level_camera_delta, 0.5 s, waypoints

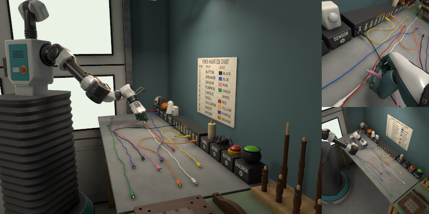R -113 384 1506, 17 96 24, 55 11 -83, 0, tips 19 35 106, 19 56 108, 7 45 62, -10 43 56, -22 42 50. Base. Camera 419, 0 19 98, 100 2 0

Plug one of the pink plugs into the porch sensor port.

R459519502488484495499t500506497i501494497m500500500r500499500l500500500 B500500500
